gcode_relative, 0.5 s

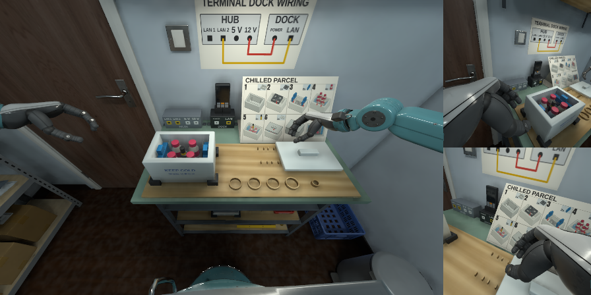R 532 -295 155, 1 49 -87, 100 -2 0, 25, tips 15 27 124, 22 67 125, 4 67 125. L 475 359 254, -13 -69 -71, -98 19 0, 39, tips 15 -20 124, 21 -74 125, 4 -74 125. Base. Head -3 47. Camera 143 -4 525, 68 -4 -73, -5 -100 0

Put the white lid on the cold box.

T1 G91 G1 X2.4 Y-88.6 Z-39.5 A0.8 B0.0 C-1.7 S25.6
T2 G91 G1 X0.0 Y0.0 Z0.0 A0.0 B0.0 C0.0 S39.5
